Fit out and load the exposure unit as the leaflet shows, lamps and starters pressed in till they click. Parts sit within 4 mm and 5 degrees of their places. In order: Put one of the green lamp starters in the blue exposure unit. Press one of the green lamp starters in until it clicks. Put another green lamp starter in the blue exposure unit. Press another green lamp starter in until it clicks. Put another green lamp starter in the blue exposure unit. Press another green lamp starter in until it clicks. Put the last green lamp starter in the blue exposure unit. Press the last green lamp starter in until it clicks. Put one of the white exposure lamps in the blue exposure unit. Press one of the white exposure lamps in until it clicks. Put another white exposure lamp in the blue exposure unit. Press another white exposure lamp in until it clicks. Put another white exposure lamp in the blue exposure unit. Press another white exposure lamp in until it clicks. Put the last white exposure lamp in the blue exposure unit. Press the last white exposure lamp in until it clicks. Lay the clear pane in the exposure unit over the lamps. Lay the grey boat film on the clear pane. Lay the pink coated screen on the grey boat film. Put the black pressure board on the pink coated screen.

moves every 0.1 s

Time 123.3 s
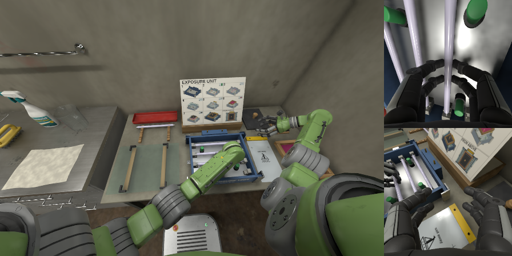C551 R605650372431564533543500590062t518461646i518539647m482539647r482461647e595601295 L544681330498597525508525404009t519513645i518488645m482488645r482512645e485618266

L499496499t500478488i500533480m500532481r500466480
Lt500480490i500530483m500529484r500469483
Lt500482491i500529484m500527485r500471484
Lt500483492i500527486m500526486r500472485
L499498499i500526486m500525487r500473486
L499497499t500484492i500525487
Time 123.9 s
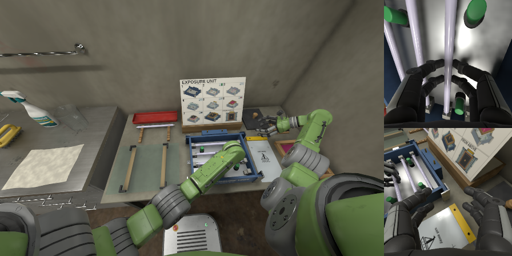C551 R605650372431564533543500590062t518461646i518539647m482539647r482461647e595601295 L544680330498597525508525404009t519513645i518488645m482487645r482513645e485618266

L499495499t500484493i500525488m500524488r500474487
L499493499i500524488m500523488r500475487
L499491499
L499491499t500485493i500523489m500522489r500476488
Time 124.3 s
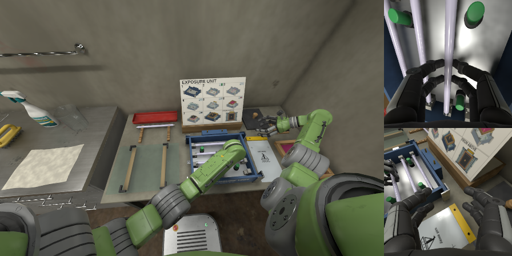C551 R605650372431564533543500590062t518461646i518539647m482539647r482461647e595601295 L544678330498597526508526404010t519513645i518488645m482487645r482513645e485617266

L499492499i500522490m500521490r500477489
L499495499t500486494i500521490
Lm500520491r500478490
Lt500487494
Li500520491m500519491
